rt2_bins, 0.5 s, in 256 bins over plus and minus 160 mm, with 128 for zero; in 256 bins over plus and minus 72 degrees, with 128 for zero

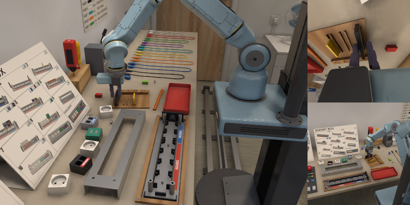R 584 113 891, 1 0 -100, 99 13 1, 17. Base. Camera 332 1052 1405, 10 -86 -50, -99 -12 1

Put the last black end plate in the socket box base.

0 129 128 128 128 128 128 255 128 128 128
